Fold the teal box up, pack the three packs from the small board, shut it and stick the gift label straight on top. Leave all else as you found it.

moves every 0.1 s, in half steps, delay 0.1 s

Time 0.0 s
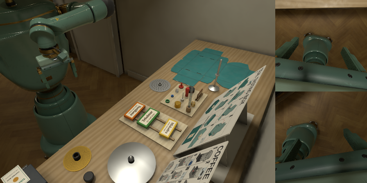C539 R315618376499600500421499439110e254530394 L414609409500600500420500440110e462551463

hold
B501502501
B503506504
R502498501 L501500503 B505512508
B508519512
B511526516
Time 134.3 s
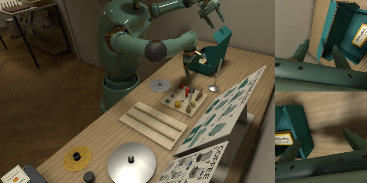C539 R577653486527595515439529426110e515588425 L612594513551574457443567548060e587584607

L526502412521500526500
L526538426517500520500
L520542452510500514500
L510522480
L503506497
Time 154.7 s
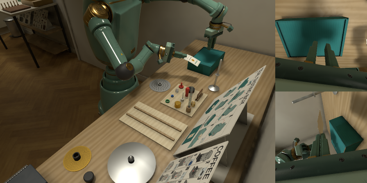C539 R568632489596520480482598512000e481617438 L607631510500600500421500439020e573566572

R566508569500508500500 L516506503499474497500
R565510567502508501500 L504502501499492497500
R567510567503506499500 L499498502
R567512565501506498500
R568516564500506500500
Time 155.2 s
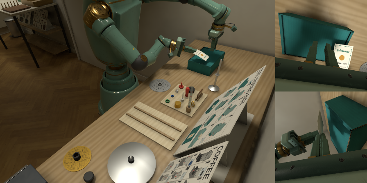C539 R585635507594521473482597514000e498620463 L611632510500600500436500423020e572567571

R561518559500506500500
R535512536500504500500
R511504512
hold
hold
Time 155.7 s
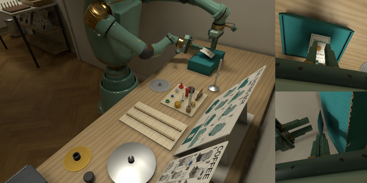C539 R599638521592521467483598514000e505617482 L611632510500600500436500423020e572567571

hold
hold
R501500498
hold
R500500500 L499498502
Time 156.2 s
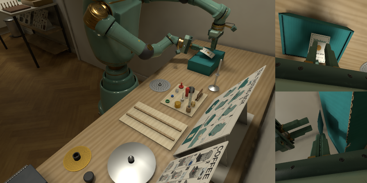C539 R599639520592521468483598515000e505617482 L611632510500600500436500423020e572567571

hold
hold
hold
R497504501 L499520502
R496512501500502500500 L499542502
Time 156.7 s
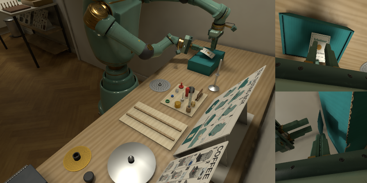C539 R600639520592521468483598515000e505617482 L611632510500600500436500423020e572567571

R497520501 L499550502
R499522502 L501546503
R497514501 L501536503
L500526500500500500500
L498520499
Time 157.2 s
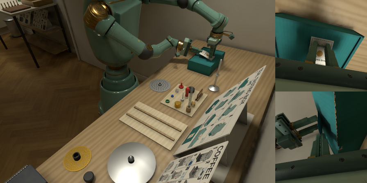C539 R599643520592521467483598515000e505618484 L611645511500600500436500423020e572574570

L498520499
L500512500
R499498502
hold
hold
R499498502501500498513
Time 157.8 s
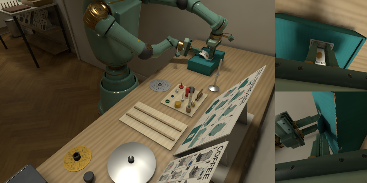C539 R599643520592521467483597514000e505617484 L611647511500600500436500423020e571576569

hold
hold
hold
R487498507
R467496519
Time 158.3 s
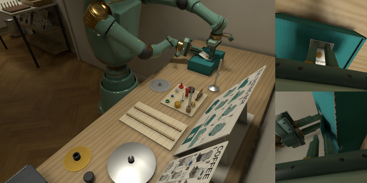C539 R599643520592520467484598515013e504618484 L611647511500600499436500423020e571576569

R443488534
R428484540
R442484532500502500500 L497504503
R472492514 L494492505e504484508
L486486512
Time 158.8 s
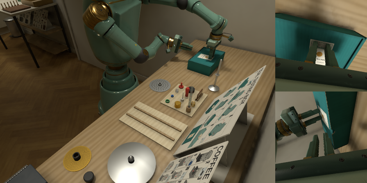C539 R584640529592521467483597515013e498624485 L611647511500600499436500423020e571576569

L469488526
L468502528
L482514517
L492518504
L497512501
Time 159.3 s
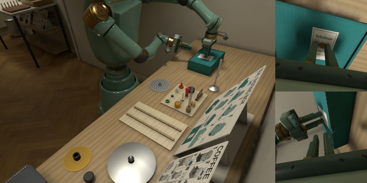C539 R584640529592520467484598515013e498624485 L606647516500600500436500423020e574572578

L497502501
L495490503
L484484512
L469488526
L468502528
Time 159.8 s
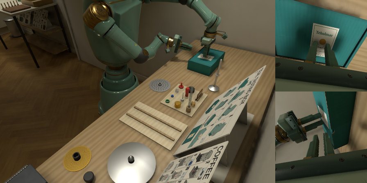C539 R584640529592520467484598515013e498624485 L603646518500600500436500423020e575571580

L483516515
L492520504
L497512501
L497510501
hold
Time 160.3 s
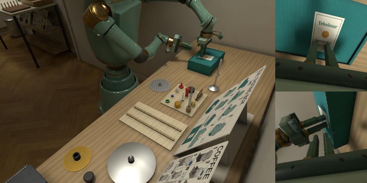C539 R584640529592520467484598515013e498624485 L600648521500600499436500423020e575571585

hold
R480486483505500506540 L497482501
R462470469508500509540 L501452503
R453464462510498509540 L514428509
R453464462510500509511 L525424521
R455466463507500511500 L531426527e500458519
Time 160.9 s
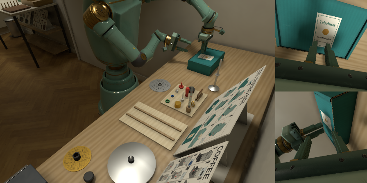C539 R577635524591527469478596520053e494627478 L601639522500600500436500423020e576566587

R455466463507500511500e474514469 L533426527e498456518
R453466462510500509500e478508470 L531424527
R456468465508502509500e486500470 L529428526
R473480479505502506500e495498482 L518456516
hold
